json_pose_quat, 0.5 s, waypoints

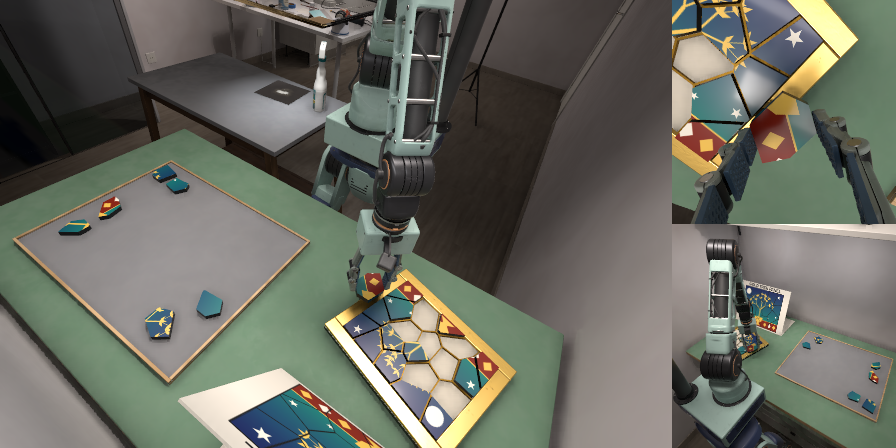R 364 220 77, 0 0 -100, 66 -75 0, 61. Base. Camera 754 327 628, -62 -33 -71, -56 82 11
{"arm": {"position": [0.364, 0.220, 0.077], "rotation": [0.001, 0.936, 0.352, 0.000], "gripper": 0.061}, "base": [0.000, 0.000, 0.000]}

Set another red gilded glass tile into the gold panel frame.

{"arm": {"position": [0.332, 0.334, 0.064], "rotation": [0.001, 0.826, 0.564, 0.003], "gripper": 0.056}}
